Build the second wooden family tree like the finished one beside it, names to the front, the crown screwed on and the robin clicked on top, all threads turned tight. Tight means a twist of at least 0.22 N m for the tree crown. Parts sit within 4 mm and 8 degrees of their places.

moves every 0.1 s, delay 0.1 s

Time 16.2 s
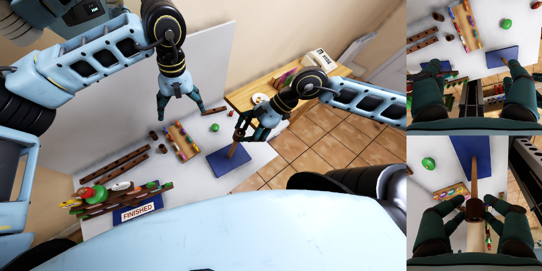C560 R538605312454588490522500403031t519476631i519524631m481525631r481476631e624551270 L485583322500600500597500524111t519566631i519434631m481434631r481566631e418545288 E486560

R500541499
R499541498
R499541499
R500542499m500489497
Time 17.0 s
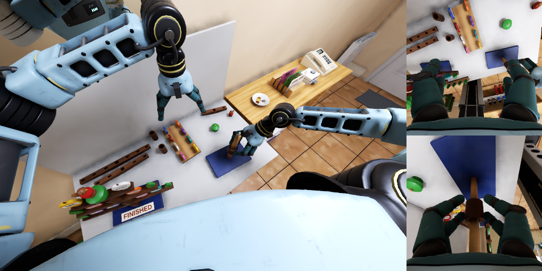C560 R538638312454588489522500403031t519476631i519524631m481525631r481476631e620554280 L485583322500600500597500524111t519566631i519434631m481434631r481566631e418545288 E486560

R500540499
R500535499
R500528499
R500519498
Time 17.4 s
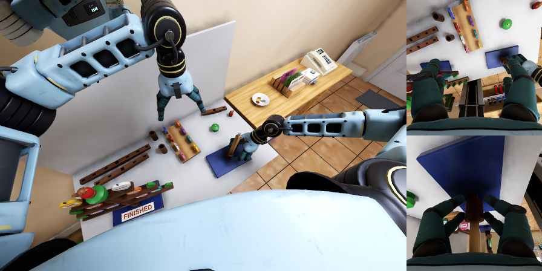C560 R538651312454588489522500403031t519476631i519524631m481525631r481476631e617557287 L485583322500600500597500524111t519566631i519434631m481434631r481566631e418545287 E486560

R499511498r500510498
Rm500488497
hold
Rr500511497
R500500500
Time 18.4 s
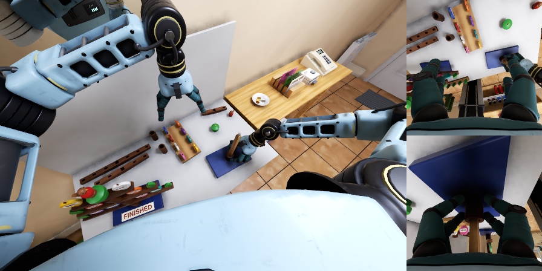C560 R539654312454588490522500403034t519475631i519525631m481525631r481475631e616558288 L484583322500600500597500525111t519565631i519435631m481435631r481565631e418545287 E486560

Rm500501499r500498499 L478515492502474501500t500489500i500511500m500511500r500489500
Rt500499500m500502500r500498500 L472520490502466501500t500489500i500511500m500511500r500489500
Rm500503500r500497500 L467524488502460502500t500489500i500511500m500511500r500489500
Rm500505501r500495501 L465526487501456502500t500489500i500511500m500511500r500489500
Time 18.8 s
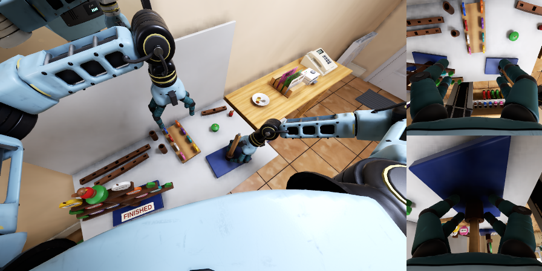C560 R539654312454588490522500402048t519468632i519532631m481526630r481473630e616558288 L477588320499600502585500553083t519549631i519449631m481449631r481551631e410544284 E486560

Rm500505501r500495501 L464527487501454502500t500489500i500511500m500511500r500489500
R501496499 L464527487501454502500t500489500i500511500m500511500r500489500
R503492500 L464527488501454503500t500495500i500511500m500511500r500489500
R508486502 L464527488500454503500t500495500i500505500m500505500r500495500
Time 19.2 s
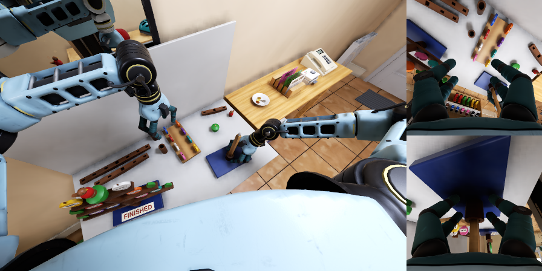C560 R539654312454588490522500402049t519468631i519532631m481531631r481469631e616558288 L465598315496600502543500590056t519535631i519462632m481462632r481538631e400548277 E486560

R513481505500499499500m500501500 L464527488500454503500t500499500i500501500m500501500r500499500
R519475512501499498500 L464527487500455503500t500493498i500509498m500509498r500491498
R523471519 L464528487499455503500t500499499i500502499m500502499r500499499
R526470528501500498500 L464528488499455503500t500494499i500510498m500510498r500490498
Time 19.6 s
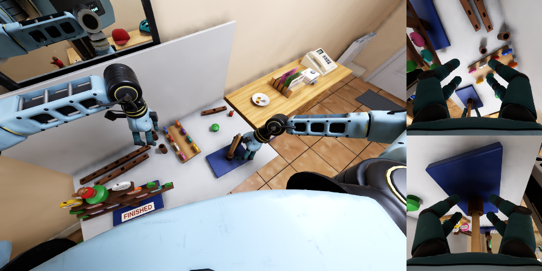C560 R543648314455589490523501403049t519468631i519533631m481532631r481468631e619555283 L452608311492600499487500599045t519530631i519469631m481469631r481531631e392553270 E486560

R528471535501500497500 L464527488498454503500t500502501i500498501m500498501r500501501e485507479
R529473541 L464527488498454503500i500498501m500498501r500502501
R528474542500501498500 L464527489498454503500
R524477539500501498500 L463527488498455502500t500501500i500498500m500498500
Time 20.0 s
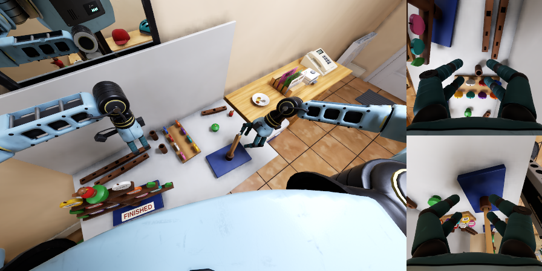C560 R555636328457590491523501403049t519468631i519533631m481532631r481468631e621553279 L437620307492599491429501571042t519530631i519471631m481471631r481529631e385557259 E486560

R519480534 L463527488498455502500
R514485525500500499500 L463527487498454501500
R510490516 L463527488497454501500
R505494508 L463527488497454501500
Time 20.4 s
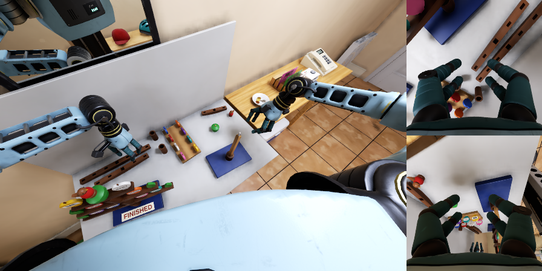C560 R562630340458590491522500403049t519467631i519533631m481532631r481468631e620552283 L424630302497599484402501520043t519530631i519470631m481470631r481530631e381560249 E486560

L464527488497455500500
L466527488498459500500
L470526489498463500500
L476524491499471500500
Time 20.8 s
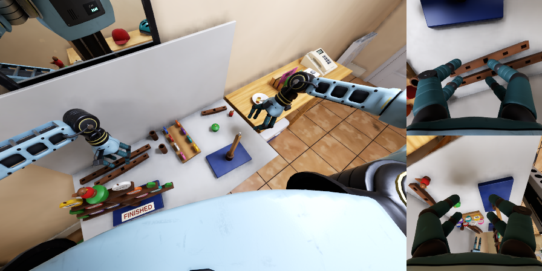C560 R563629342459591491522500403049t519467631i519533631m481532631r481468631e620552283 L411640299507598482406500466043t519530631i519470631m481470631r481530631e378562241 E486560

L483520494499478500500
L490515496500488500500
L495510498500494500500
hold
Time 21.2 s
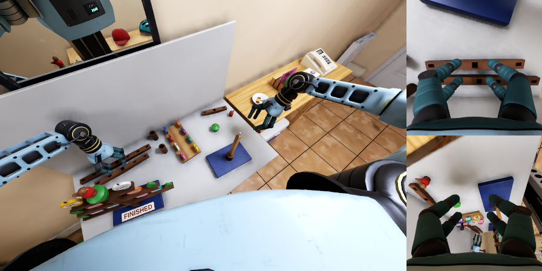C560 R563629342459591491522501403049t519467631i519533631m481532631r481468631e620552283 L406647297512598483418500443043t519530631i519470631m481470631r481530631e378563239 E486560

L500502499
hold
hold
hold
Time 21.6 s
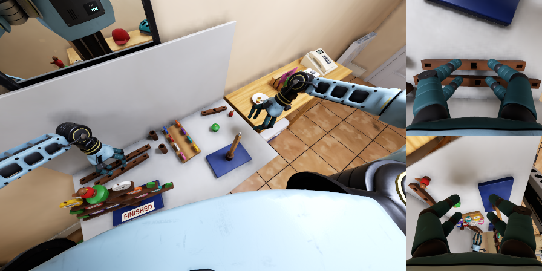C560 R563629342459591491522500403049t519467631i519533631m481532631r481468631e620552283 L405648297512598483418500442043t519530631i519470631m481470631r481530631e378563239 E486560

hold
L500499499
R501500499
L500499498
R501500499
hold
L500499499
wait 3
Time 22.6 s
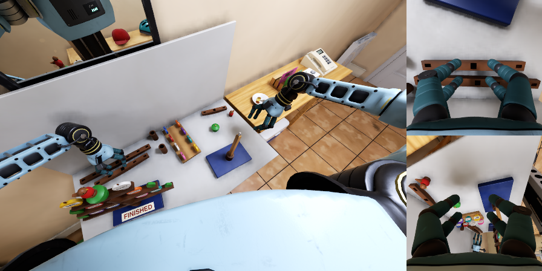C560 R563629342459591491522500403049t519467631i519533631m481532631r481468631e620552283 L405648296512598483418500442043t519530631i519470631m481470631r481530631e378563239 E486560

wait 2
L500502499
L500505499
L501509499
L501513499
L501515499
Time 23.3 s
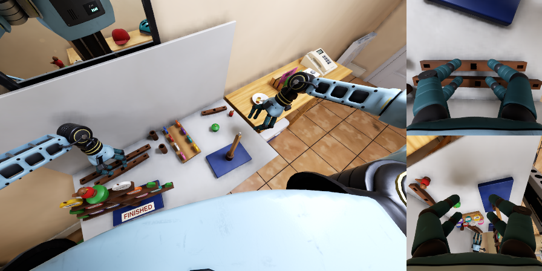C560 R563629342459591491522501403049t519467631i519533631m481532631r481468631e620552283 L406650296512598483418500442043t519530631i519470631m481470631r481530631e378564240 E486560

L500515499
L500513499501500501500
L500511498
L500508498
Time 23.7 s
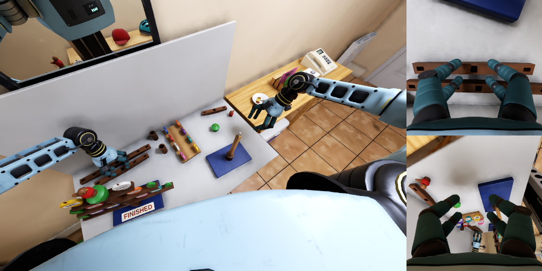C560 R563629342459591491522500403049t519467631i519533631m481532631r481468631e620552283 L406656296512598483418500443043t519530631i519470631m481470631r481530631e379566241 E486560

hold
L500504499
hold
L500504497
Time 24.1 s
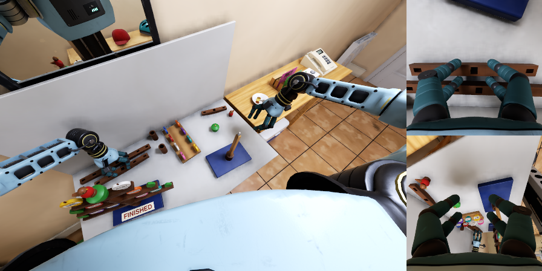C560 R563629342459591491522501403049t519467631i519533631m481532631r481468631e619552284 L405657297511598484418500442043t519530631i519470631m481471631r481530631e379567241 E486560

L502504495
L504504491m500499501
L506503488
L506503488
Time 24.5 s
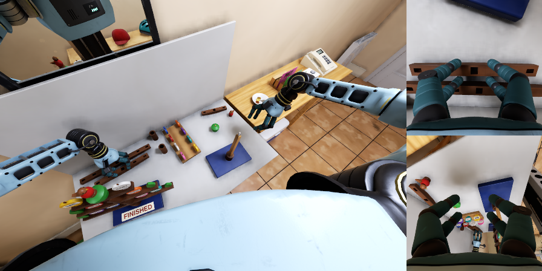C560 R563629342459591491522500403049t519467631i519533631m481532631r481468631e619552283 L406657295511598484418500443043t519530631i519470631m481471631r481530631e379566240 E486560

L505504490m500499501
L503504493
L502503495
L501500496
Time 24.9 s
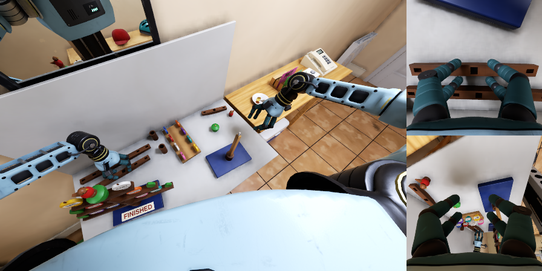C560 R563629342459591491522501403049t519467631i519533631m481532631r481468631e619552283 L408657294511598484418500442043t519530631i519470631m481470631r481530631e378566239 E486560

L501495496
L500486497m500499501
L500479499
L500479499m500501500
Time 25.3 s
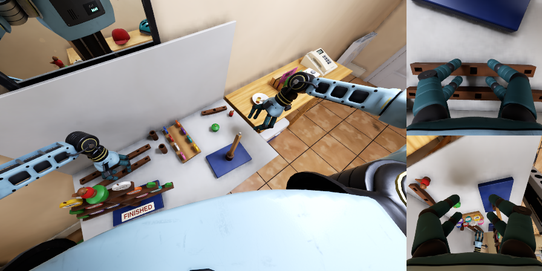C560 R563629342459591491522500403049t519467631i519533631m481532631r481468631e620552283 L408654293511598484418500442043t519530631i519470631m481469632r481530631e378565237 E486560

L500484499
Lm500501499
hold
L500499499
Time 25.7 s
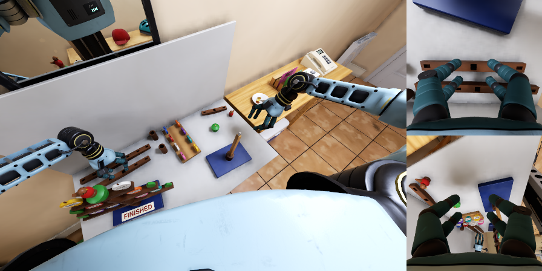C560 R563629342459591491522500403049t519467631i519533631m481532631r481468631e620552283 L408649293511598483418500442043t519530631i519470631m481470631r481530631e377563236 E486560

hold
hold
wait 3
L498500500501504500500t500498499i500504499m500504499r500496499
L496500500502509500500t500489498i500517496m500517496r500482496
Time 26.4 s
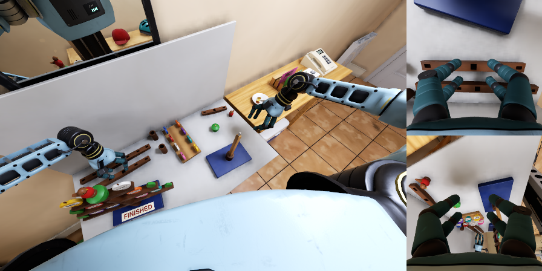C560 R563629342459591491522500403049t519467631i519533631m481532631r481468631e620552283 L408649293511598483417500444042t519530631i519471631m481471631r481530631e377563236 E486560

L493499501503516501500t500497499i500504499m500504499r500495499
L490499501505523502500t500487497i500518495m500518495r500482495
L486499501507531503500t500502501i500495502m500495502r500505502
L483500501509537502500t500503502r500506502
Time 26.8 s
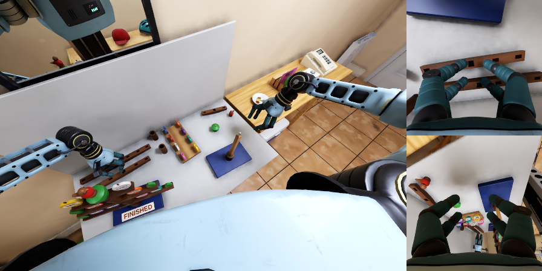C560 R563629342459591491522500403049t519467631i519533631m481532631r481468631e620552283 L404649293505599487405501467019t519519629i519484628m481484628r481516629e377563235 E486560

L481500502510540501500i500491503
L480500502510541500500
L480500502510541499500
L480499502510542498500
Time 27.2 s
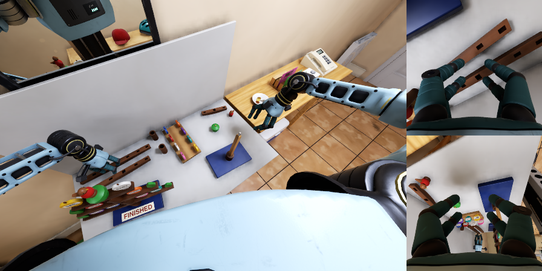C560 R563629342459591491522500403049t519467631i519533631m481532631r481468631e620552283 L398649295501600496401502512033t519525631i519476631m481475631r481524631e376561231 E486560

L480499502510542497500
L480500502510541496500
L481502501508538495500
L483504501507534496500
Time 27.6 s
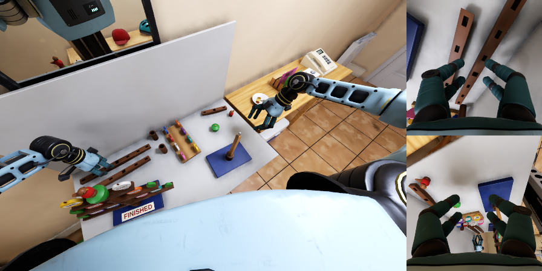C560 R563629342459591491522501403049t519467631i519533631m481532631r481468631e620552283 L390649296508599507423501564033t519525631i519475631m481475631r481525631e376559225 E486560

L487506501505527496500
L491508501504519497500e500499504
L495508500502511498500
L498506500
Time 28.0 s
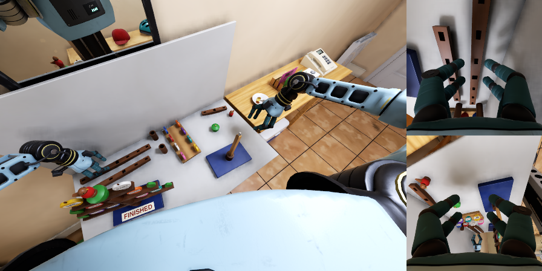C560 R563629342459591491522500403049t519467631i519533631m481532631r481468631e620552283 L386652297515599509443501582033t519525631i519475631m481475631r481525631e376559225 E486560

L500504499
hold
hold
hold
L500499499
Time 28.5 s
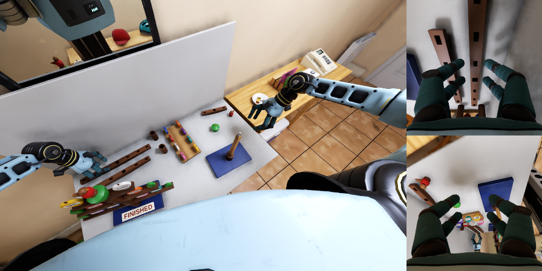C560 R563629342459591491522500403049t519467631i519533631m481532631r481468631e620552283 L386653297515599509444501583033t519525631i519475631m481475631r481525631e376559226 E486560

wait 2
L500502499
L500505499
L501510499
L501513499
L501516499
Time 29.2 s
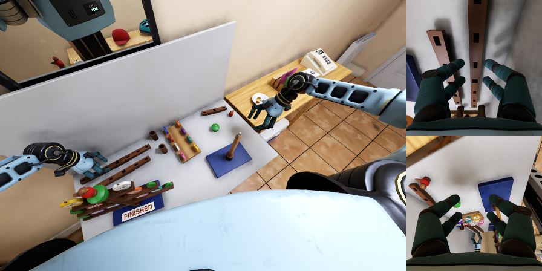C560 R563629342459591491522501403049t519467631i519533631m481532631r481468631e620552283 L386655297515599509444501583033t519525631i519475631m481475631r481525631e376560227 E486560

L500515499
L500512500
L500509499
hold
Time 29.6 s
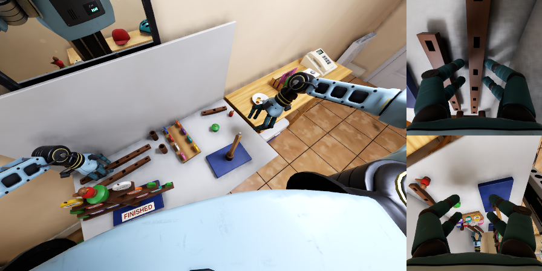C560 R563629342459591491522500403049t519467631i519533631m481532631r481468631e620552283 L386660297515598509444501583033t519525631i519475631m481475631r481525631e376562229 E486560

L500502499
hold
Lt500495500i500505500m500505500r500495500
hold
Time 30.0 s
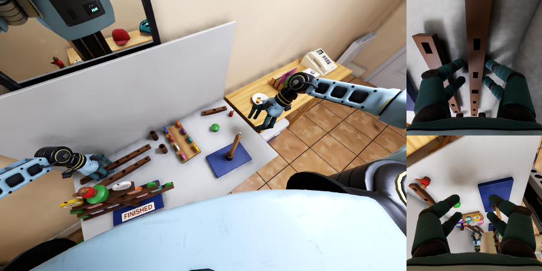C560 R563629342459591491522501403049t519467631i519533631m481532631r481468631e620552283 L386662297515599509444501583033t519525631i519475631m481475631r481525631e376563229 E486560

Lt500495500i500505500r500495500
Lt500494500i500505500m500505500r500495500
Li500504500r500495500
Lt500495498i500508497m500507498r500492497
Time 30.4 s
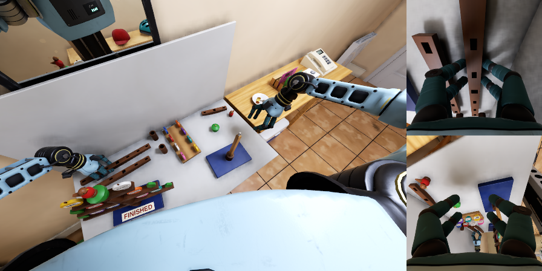C560 R563629342459591491522500403049t519467631i519533631m481532631r481468631e620552283 L386662297515599509444501583021t519518632i519481632m481481631r481519631e376563229 E486560

Lt500487494i500523490m500521491r500479491
Lt500481491i500531484m500529485r500471485
L500499499t500484493i500527487m500525488r500475488
L501496499
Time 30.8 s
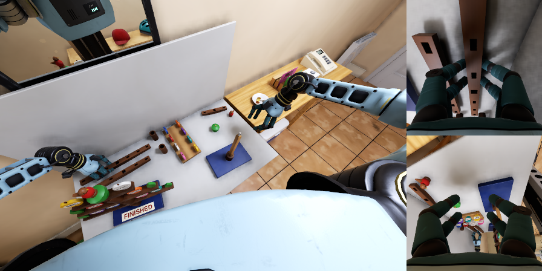C560 R563629342459591491522500403049t519467631i519533631m481532631r481468631e620552283 L386662297515599509444501583018t519516630i519482631m481483630r481517630e377563229 E486560

L501491499
L500485499
L500482500
L500483500
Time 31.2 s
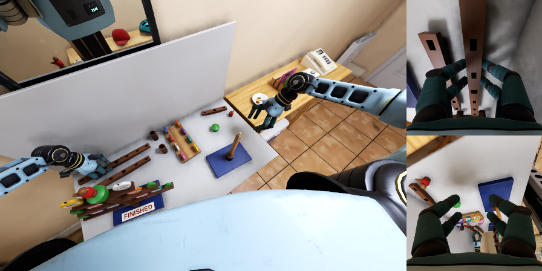C560 R563629342459591491522500403049t519467631i519533631m481532631r481468631e620552283 L386658297514599509444500583018t519516630i519482631m481483630r481517630e376562228 E486560

L500487499
L500492499
hold
hold
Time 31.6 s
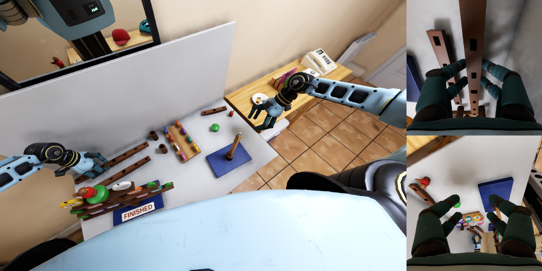C560 R563629342459591491522500403049t519467631i519533631m481532631r481468631e620552283 L386654297514599509444501583018t519516630i519482631m481483630r481517630e376560226 E486560

L501499499
hold
L501498499501500500500
L505496500
L511492500
L521484501
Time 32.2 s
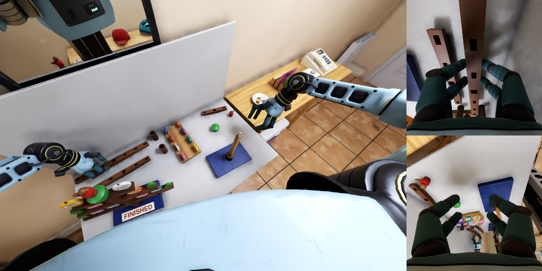C560 R563629342459591491522500403049t519467631i519533631m481532631r481468631e620552283 L388653297514598510444500583018t519516630i519482631m481483630r481517630e376559226 E486560

L530477502500499499500
L541471504
L548466505501498498500
L551464505501498498500
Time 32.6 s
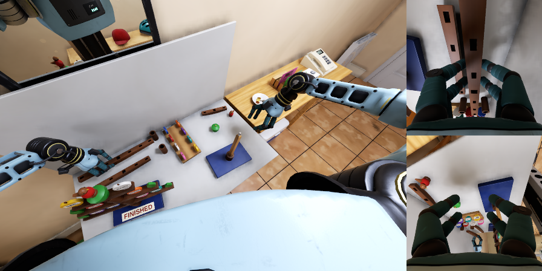C560 R563629342459591491522500403049t519467631i519533631m481532631r481468631e620552283 L399645298515598510443500582018t519516630i519482631m481483630r481517630e376558225 E486560

L552463505501498498500
L553462505501498498500
L553462505
L552462505500498498500e503499526
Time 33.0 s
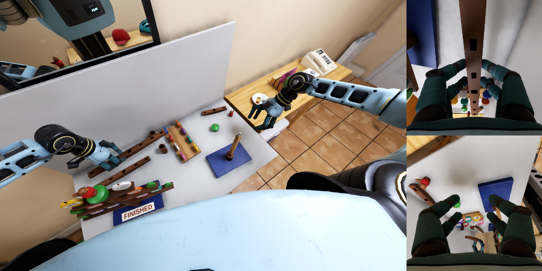C560 R563629342459591491522500403049t519467631i519533631m481532631r481468631e620552283 L418631300516598512441500581018t519516630i519482631m481483630r481517630e376557229 E486560

L553464505e504497532
L553465505500500498500
L554466505501501498500
L555467504501503498500
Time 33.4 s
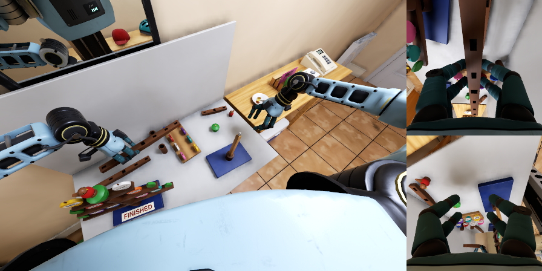C560 R563629342459591491522500403049t519467631i519533631m481532631r481468631e620552283 L437618303517598512440500580018t519516630i519482631m481483630r481517630e377556241 E486560

L556469503501504499500
L556470503501506499500
L557472502501506499500
L558472501500506499500e531491550
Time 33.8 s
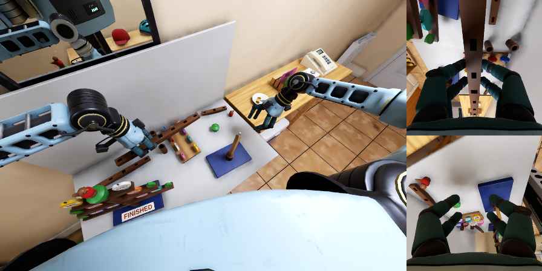C560 R563629342459591491522500403049t519467631i519533631m481532631r481468631e620552283 L455608304518598512444500583018t519516630i519482631m481483630r481517630e382556254 E486560

L558473499500505500500e537487550
Re500500502 L559475498500504500500
L559478498500504500500
L561480498500503500500
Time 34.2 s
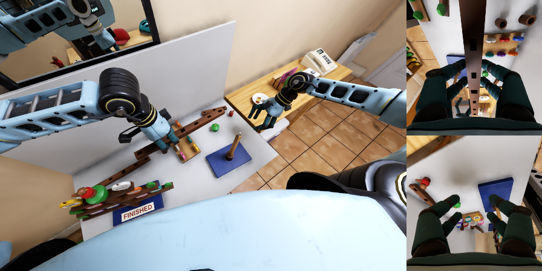C560 R563629342459591491522500403049t519467631i519533631m481532631r481468631e619552283 L479597304518598511449500586018t519516630i519482631m481483630r481517630e399550276 E486560

L561484498499503500500
L562486498499503500500
L561489499
L557492499500502499500
